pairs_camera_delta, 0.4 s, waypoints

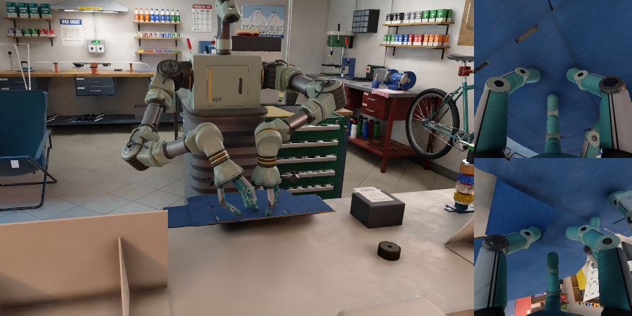R 25 147 1132, 47 88 1, 85 -46 26, 41, tips 0 -28 147, 25 14 147, -25 14 147. L 91 164 1222, -2 95 30, 25 30 -92, 42, tips 0 30 147, 24 -15 147, -25 -15 147. Base. Camera 1393, 2 -95 -30

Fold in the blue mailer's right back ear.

R: position x=-71 y=-71 z=+3 rotation rx=-0.5 ry=-4.7 rz=-2.5 grip=+1 thumb thumb_x=+0 thumb_y=-1 thumb_z=+0 index index_x=+0 index_y=+0 index_z=+0 middle middle_x=+0 middle_y=+1 middle_z=+0 | L: position x=+1 y=+8 z=+4 rotation rx=+0.3 ry=+0.1 rz=-0.4 grip=+12 thumb thumb_x=+0 thumb_y=+7 thumb_z=+2 index index_x=+6 index_y=-2 index_z=+2 middle middle_x=-4 middle_y=-1 middle_z=+2 | base forward=+0 left=+0 turn_left=+0.0
